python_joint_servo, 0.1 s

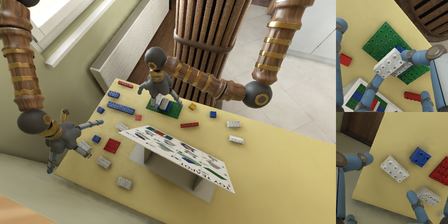R joints 45 81 -119 75 88 -60 -41, 744 -375 749, 0 0 -100, 30 95 0, 105, tips 0 -62 179, 145 0 158, 0 63 178, -146 0 157. L joints 21 36 -95 115 37 -107 87, 383 -107 775, 0 0 -100, -100 0 0, 56, tips 0 37 178, 116 0 177, 0 -39 178, -119 0 176. Torso joints 353. Base. Camera 785 94 1493, -43 -16 -89, -35 94 0
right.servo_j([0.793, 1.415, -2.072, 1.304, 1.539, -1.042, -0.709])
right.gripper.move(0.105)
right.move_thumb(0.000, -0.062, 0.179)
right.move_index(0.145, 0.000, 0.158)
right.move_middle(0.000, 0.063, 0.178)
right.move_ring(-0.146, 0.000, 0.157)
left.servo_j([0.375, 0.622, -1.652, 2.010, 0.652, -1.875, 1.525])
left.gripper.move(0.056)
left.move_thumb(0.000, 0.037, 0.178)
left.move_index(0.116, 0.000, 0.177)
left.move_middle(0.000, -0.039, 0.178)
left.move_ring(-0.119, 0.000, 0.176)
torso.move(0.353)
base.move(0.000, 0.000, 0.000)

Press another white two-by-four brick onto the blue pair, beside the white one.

right.gripper.move(0.106)
right.move_thumb(0.000, -0.063, 0.179)
right.move_index(0.145, 0.000, 0.157)
right.move_ring(-0.146, 0.000, 0.158)
left.servo_j([0.380, 0.632, -1.670, 2.010, 0.654, -1.857, 1.531])
left.gripper.move(0.042)
left.move_thumb(0.000, 0.009, 0.163)
left.move_middle(0.000, 0.002, 0.154)
